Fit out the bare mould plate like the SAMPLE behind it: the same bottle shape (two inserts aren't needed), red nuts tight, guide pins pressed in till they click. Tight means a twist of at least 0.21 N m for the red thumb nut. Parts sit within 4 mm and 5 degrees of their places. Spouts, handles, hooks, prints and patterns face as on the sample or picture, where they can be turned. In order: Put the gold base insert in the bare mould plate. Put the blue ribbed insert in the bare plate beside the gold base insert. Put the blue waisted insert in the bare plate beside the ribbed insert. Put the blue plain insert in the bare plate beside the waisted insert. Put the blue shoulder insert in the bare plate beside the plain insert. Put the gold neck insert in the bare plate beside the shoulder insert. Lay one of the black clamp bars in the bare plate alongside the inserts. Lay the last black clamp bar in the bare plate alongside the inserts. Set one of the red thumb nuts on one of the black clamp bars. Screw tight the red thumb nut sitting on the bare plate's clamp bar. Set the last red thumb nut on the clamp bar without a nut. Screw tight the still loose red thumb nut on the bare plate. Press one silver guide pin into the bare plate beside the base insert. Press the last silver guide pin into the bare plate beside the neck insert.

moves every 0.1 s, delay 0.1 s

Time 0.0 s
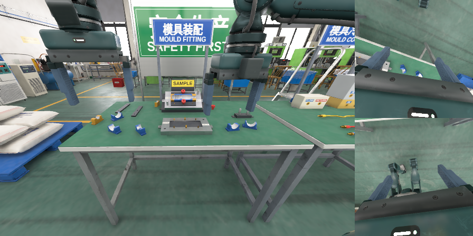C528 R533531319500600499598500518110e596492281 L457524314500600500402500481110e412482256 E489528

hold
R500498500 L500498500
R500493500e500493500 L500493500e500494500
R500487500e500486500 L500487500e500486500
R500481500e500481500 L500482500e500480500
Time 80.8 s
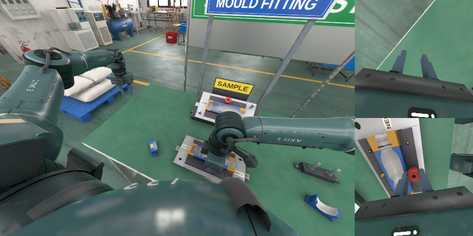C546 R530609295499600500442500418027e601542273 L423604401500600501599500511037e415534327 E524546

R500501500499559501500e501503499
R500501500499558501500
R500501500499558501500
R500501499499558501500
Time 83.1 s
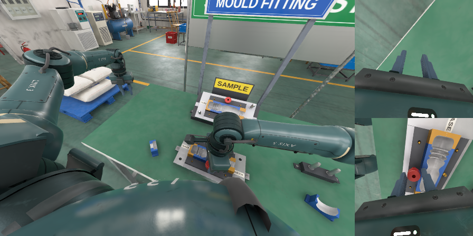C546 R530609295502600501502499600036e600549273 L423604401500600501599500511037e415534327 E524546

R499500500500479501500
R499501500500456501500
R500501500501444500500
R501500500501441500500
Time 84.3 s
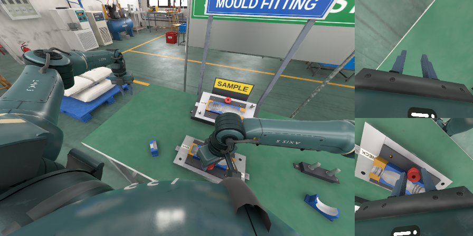C546 R530609295499600500418499442036e600542273 L423604401500600501599500511037e415534327 E524546

R500500500501441500500
R500500500500441500500e498492502
R500500501500441500500
R500500501500440500500
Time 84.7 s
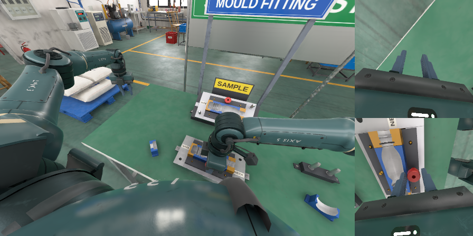C546 R530609295500600499492499400036e600540274 L423604401500600501599500511037e415534327 E524546

R500500500500440500500
R500500500501441501500
R500500500501441501500
R500500500501440500500
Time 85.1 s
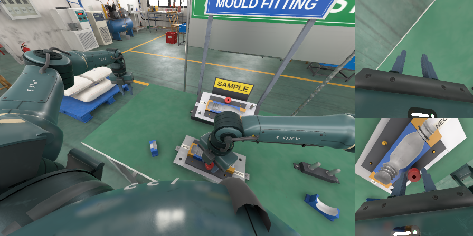C546 R530609295500600499572500431036e600539274 L423604401500600501599500511037e415534327 E524546

R500500500500440499500
R500500500500441500500e497492502
R500500500500441500500
R500500500501442500500
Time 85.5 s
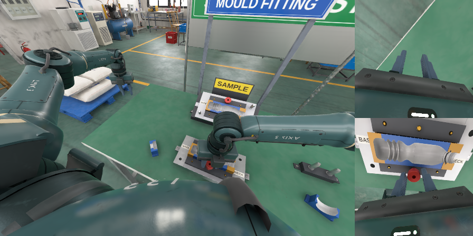C546 R530610295501600499599499513036e598537275 L423605401500600501599500511037e415534327 E524546

R500501499501452500500
R500500500500467500486
R500500500500483500500
R500500500500494500500
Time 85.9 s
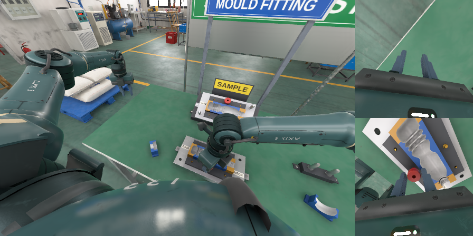C546 R530610295501600500573499568028e598536275 L423605401500600501599500511037e415535327 E524546

hold
R500500500500502500500
R500500500500520500500
R500500500500543500500
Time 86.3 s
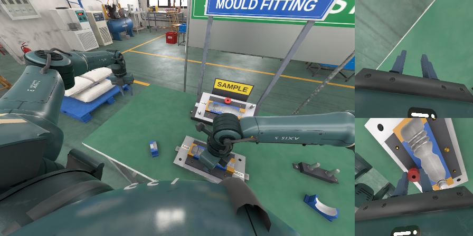C546 R530610295501600500575499567027e598536275 L423605401500600501599500511037e415535327 E524546

R500500500500556500500
R500500500499560500500
R500500500499560500500e501502499 Le500501500
R500500500499560500500
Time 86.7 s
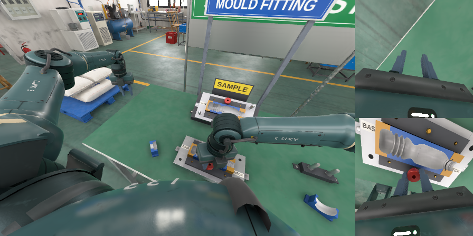C546 R530610295501600499600499491027e599538275 L423605401500600501599500511037e415535327 E524546

R500500500499560500500
R500500500499560500500
R500500500499559500500
R500500500499560500500
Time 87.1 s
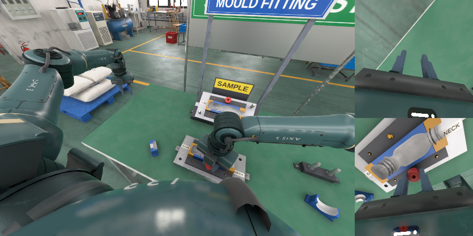C546 R530609295500600499555499417027e600539274 L423604401500600501599500511037e415534327 E524546

R500500500499560501500e503501498
R500500500499560501500
R500500500499560500500
R500500500499559500500
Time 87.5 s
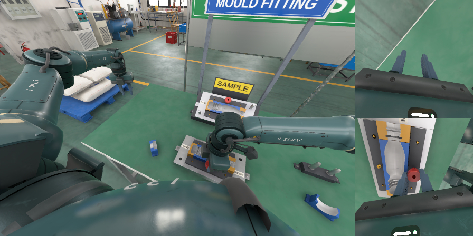C546 R530609295499600500470500405027e600540274 L423604401500600501599500511037e415534327 E524546

R500500500499559501500
R500500500499560501500
R500500500499560501500
R500500500499560501500
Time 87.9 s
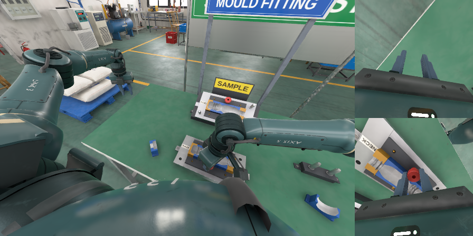C546 R530609295500600501407500463027e601543273 L423604401500600501599500511037e415534327 E524546

R500500500499560501500e501504499
R500500500499560501500
R499499500499560501500
R499499500499559502500
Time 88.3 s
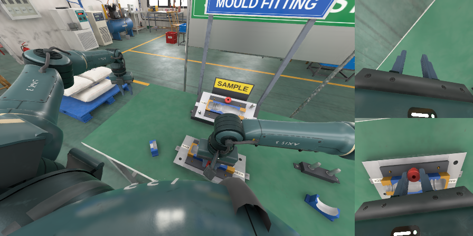C546 R530609295501600502413500549027e600546273 L423604401500600501599500511037e415534327 E524546

R499499500499559502500
R499499500499559501500
R499499500500548501500
R499499500500533501500e499501500
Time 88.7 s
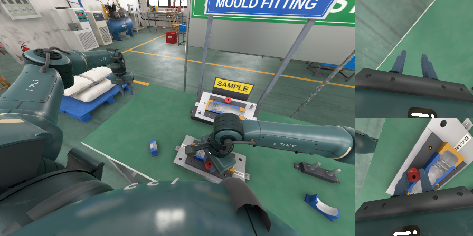C546 R530609295501600501480499598027e600549272 L423604401500600501599500511037e415534327 E524546

R499499500500518501500
hold
hold
R499499500500500501510
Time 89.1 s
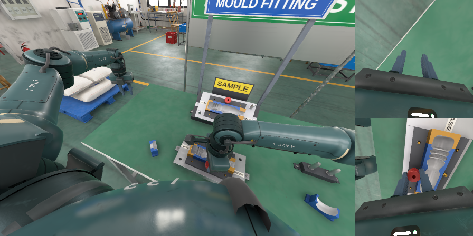C546 R530609295501600501503499600027e600549273 L423604401500600501599500511037e415534327 E524546

R499499500500500501509
hold
hold
R500501499500498500500
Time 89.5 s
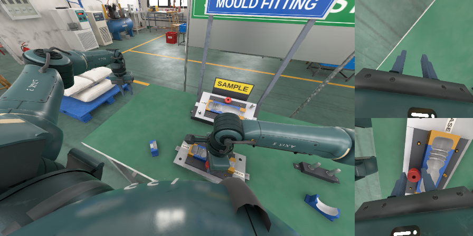C546 R530609295501600501503499600036e600549272 L423604401500600501599500511037e415534327 E524546

R500501499500480500500
R500500500500457500500
R501500500501444500500
R501500500501441500500
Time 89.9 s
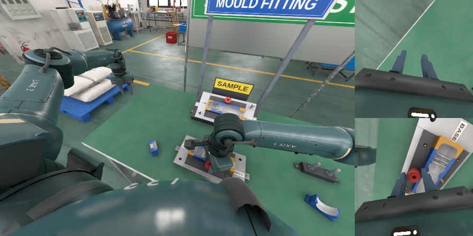C546 R530609295500600501462499593036e601548272 L423604401500600501599500511037e415534327 E524546

R500500500501440500500
R500500500501441500500
R500500500501441500500e498490502
R501500500501440499500
